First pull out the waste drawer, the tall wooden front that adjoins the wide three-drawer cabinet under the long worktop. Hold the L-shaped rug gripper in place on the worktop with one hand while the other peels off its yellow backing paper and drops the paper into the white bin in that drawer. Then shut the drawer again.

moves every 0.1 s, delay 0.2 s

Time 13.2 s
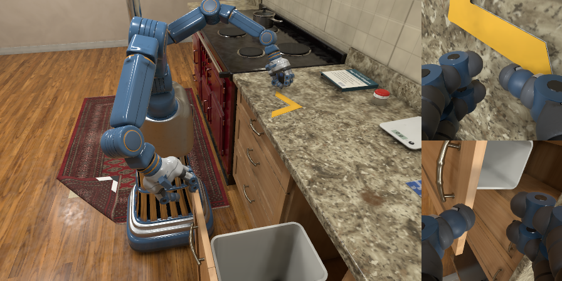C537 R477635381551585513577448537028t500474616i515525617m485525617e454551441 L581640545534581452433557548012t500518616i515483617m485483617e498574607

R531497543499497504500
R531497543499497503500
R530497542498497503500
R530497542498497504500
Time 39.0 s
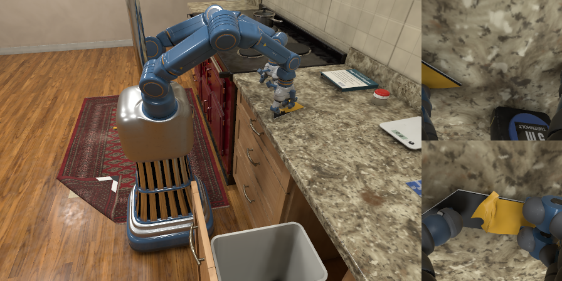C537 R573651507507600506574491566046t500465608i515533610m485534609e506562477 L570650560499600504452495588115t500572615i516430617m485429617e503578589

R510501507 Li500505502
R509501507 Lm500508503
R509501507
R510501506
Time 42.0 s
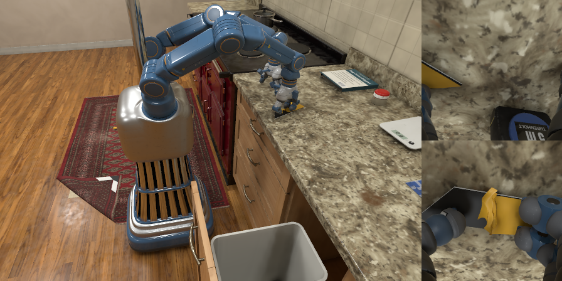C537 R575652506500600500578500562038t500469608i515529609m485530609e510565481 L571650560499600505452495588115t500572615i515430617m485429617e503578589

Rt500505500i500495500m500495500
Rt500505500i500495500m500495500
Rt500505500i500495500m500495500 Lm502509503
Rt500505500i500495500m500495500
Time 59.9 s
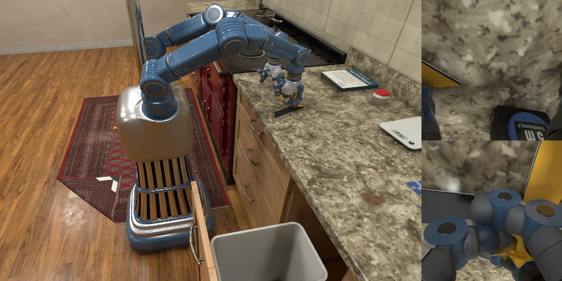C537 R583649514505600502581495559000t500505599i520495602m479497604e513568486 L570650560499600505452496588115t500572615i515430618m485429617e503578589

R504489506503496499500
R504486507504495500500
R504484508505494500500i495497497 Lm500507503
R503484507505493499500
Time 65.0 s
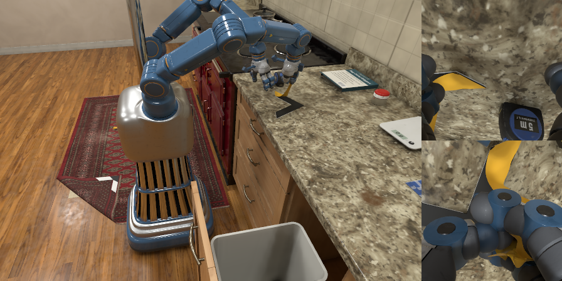C537 R581629531504596528556475579000t500505599i520495602m479497604e510565483 L553641550527596496459515590086t500555616i515446617m485446617e486554597

L480496470493504484500t500499500i501500500m500501500
L488496466494504485500t500491499i500508499m500508499
L500497463495503487500t500499500i500501500m500501500
L511499464496502490500t500498500i500502500m500502500e505503472
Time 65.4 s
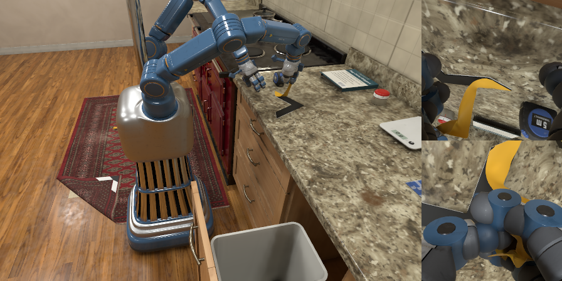C537 R581629531504596527556475579000t500505599i520495602m479497604e510565483 L545639538549586484470533589079t500551616i515449618m485450618e476544590

L520500467497501493500t500501500
L526500470498500495500i500501500
L527501471498501496500
L526501470498501496500
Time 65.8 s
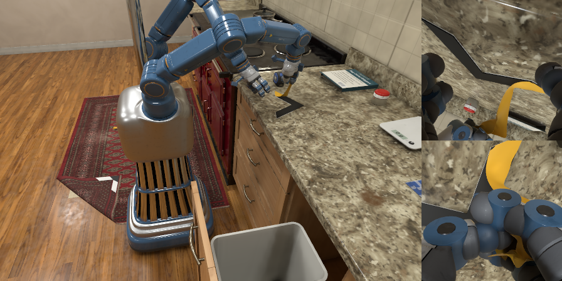C537 R581629531504596527556475579000t500505599i520495602m479497604e510565483 L552639523558579479476541588076t500549616i515451618m485451618e480547579

L526500471499501496500
L526500472499501496500
L527501472498500496500
L526501472498500496500
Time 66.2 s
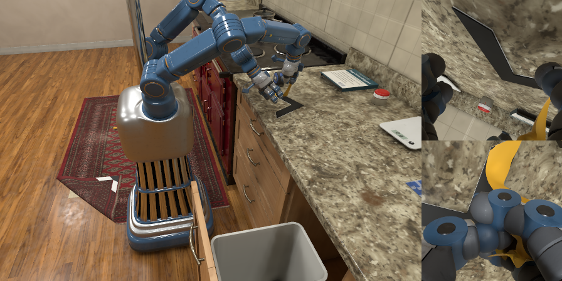C537 R581629531504596527556475579000t500505599i520495602m479497604e510565483 L563639510561575477480544588075t500549616i515452618m485451618e487555570

L521500476499501497500
L515499483499501497500
L508500492
hold
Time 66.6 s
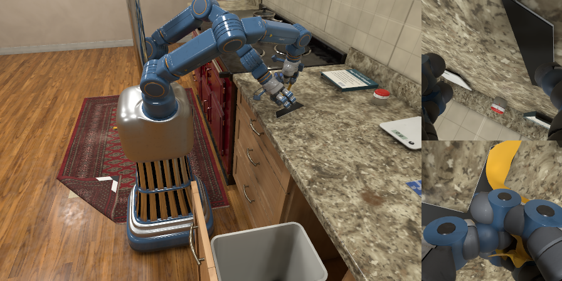C537 R581629531504596528556475579000t500505599i520495602m479497604e510565483 L573640500565572475482546587075t500549616i515452618m485451618e492564564

L500499500
L500499500
hold
L499501500
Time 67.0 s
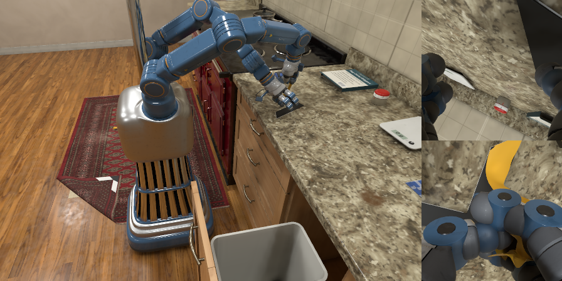C537 R581629531504596528556475579000t500505599i520495602m479497604e510565483 L573640499565572474483547587075t500549616i515452618m485451618e492564563

L499505501
L499510502
L500511501
L500509500
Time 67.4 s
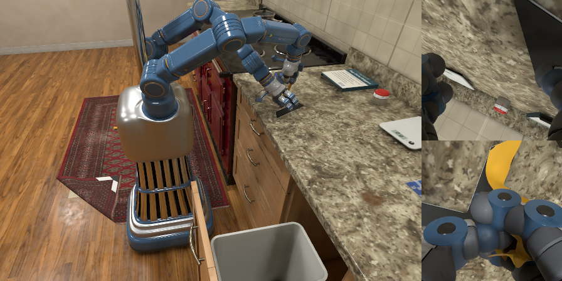C537 R581629531504596528556475579000t500505599i520495602m479497604e510565483 L573642499565572475483547587075t500549616i515452618m485451618e492565562

L500508500
L499509500
L499512500
L500514499t500503500
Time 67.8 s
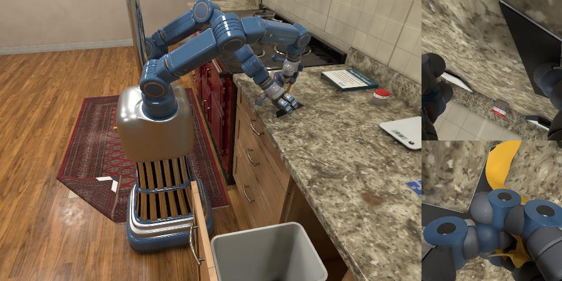C537 R581629531504596527556475579000t500505599i520495602m479497604e510565483 L573645500566571475483546587073t500547616i515452618m485451618e492566561

L500513498
Lt500506501
Lt500508501
Lt500509501
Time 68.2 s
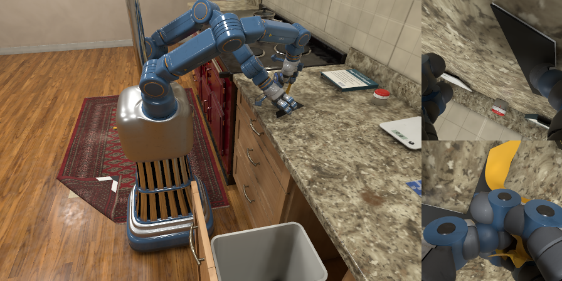C537 R581629531504596527556475579000t500505599i520495602m479497604e510565483 L573645500566571476483545588070t500544615i515452618m485451618e492566560

R501500500 Lt500510501
R500497504499500499500 Lt500511501
R499494510498500499500
R497491515497500499500 Lt500512500
R497489517497500499500 Lt500512500
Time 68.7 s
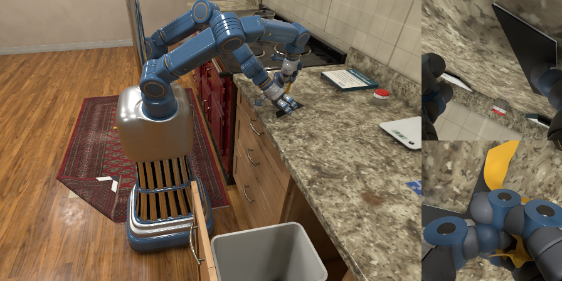C537 R581627533505596526555475580000t500505599i520495602m479497604e510564485 L573645500566571476484545588072t500546616i515452618m485451618e492566560

R497487517497500498500 Lt500513500
R496487516497500498500
R496487515497500499500 Lt500514499
R496487514498500499500 Lt500514499
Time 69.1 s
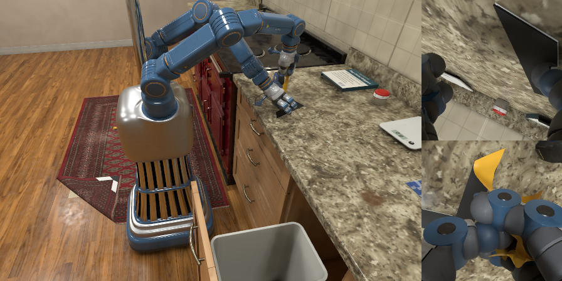C537 R579622541508597521555478581000t500505599i520495602m479497604e508561490 L573645499566571476484545588073t500547616i515452618m485451618e492566560

R496487514498500499500 Lt500514499
R496487512497500499500 Lt500515499
R497488511497500498500
R498487510498500498500
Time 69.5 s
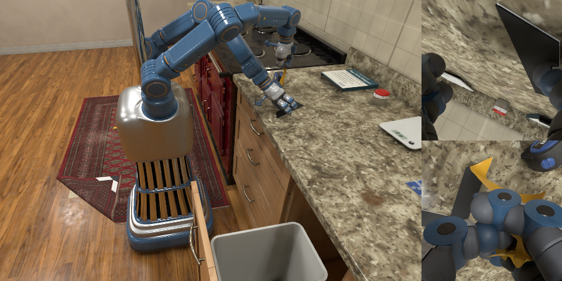C537 R576616547509598517555480581000t500505599i520495602m479497604e507559495 L573645499566571476484545588073t500548616i515452618m485451618e492566560

R498487508498500499500
R499488507497500499500 Lt500515498
R499490507 Lt500516498
R500493505499500499500
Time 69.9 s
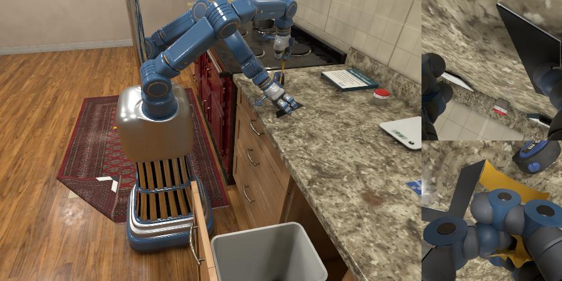C537 R575610551512598514554482582000t500505599i520495602m479497604e506557499 L573645499566571476484545588074t500548616i515452618m485451618e492566560

R500497502
R501499500t500503497
Lt500516498
hold
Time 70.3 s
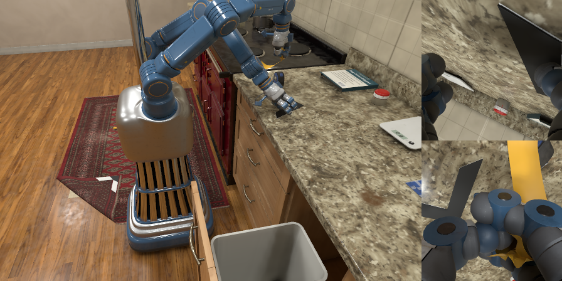C537 R575608552513598513554483582000t500505599i520495602m479497604e505557500 L573645499566571476484545588075t500549616i515452618m485451618e492566560

hold
hold
R502501500
R503502500
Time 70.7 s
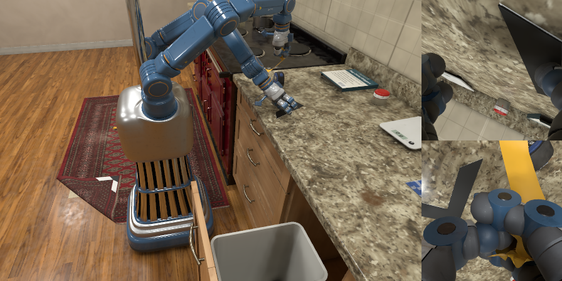C537 R575608552513598513554483582000t500505599i520495602m479497604e505557500 L573645499566571476484545588075t500549616i515452618m485451618e492566560

hold
R502501499
hold
Lt500516498
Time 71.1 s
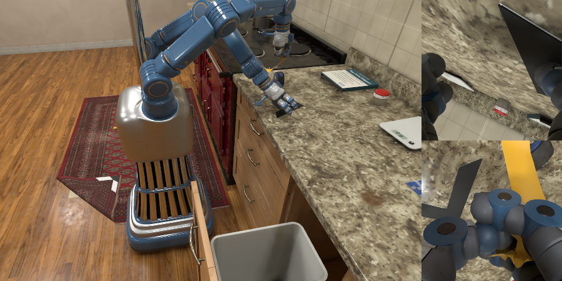C537 R575608552513598513554483582000t500505599i520495602m479497604e506557501 L573645499566571476484545588075t500549616i515452618m485451618e492566560

hold
hold
hold
hold
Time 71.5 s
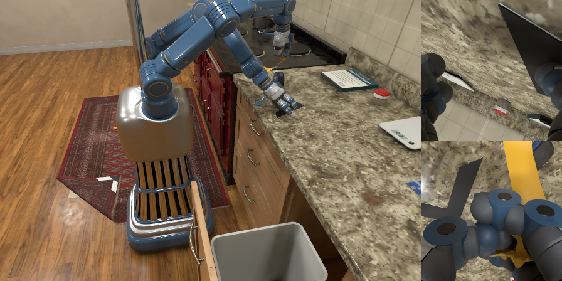C537 R575608552513598513554483582000t500505599i520495602m479497604e506557501 L573645499566571476484545588075t500549616i515452618m485451618e492566560

hold
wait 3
R506497488499500500500 L501508502
R511493474 L501501502
R514490462498499500500 L501493501t500515498
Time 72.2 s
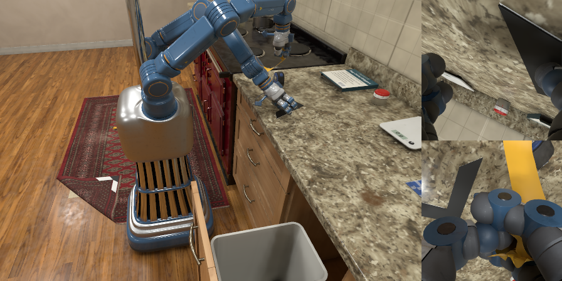C537 R576608550513598512554483583000t500505599i520495602m479497604e506557500 L573644499566571475484545588076t500551616i515452618m485451618e492566560

R515488455498498500500 L498486501
R516486452498498500500 L483480504t500501500
R516486451498499500500 L465478506t500489502
R513488450498499499500 L457478508t500486502
